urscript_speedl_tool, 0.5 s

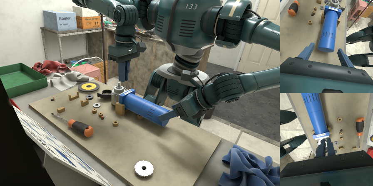R -38 277 627, 0 100 1, -62 0 -79, 8. L 124 348 527, -57 70 44, 62 0 79, 78. Base. Camera 438, 3 47 88, 100 -7 0

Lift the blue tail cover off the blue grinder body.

speedl(in_tool([0.005, 0.001, -0.002, 0.00, 0.00, 0.00]), a=5) # right
rq_move(235) # right
speedl(in_tool([-0.003, 0.001, 0.078, 0.00, 0.00, -0.01]), a=5) # left
rq_move(74) # left
set_base([0.000, 0.000, 0.000])
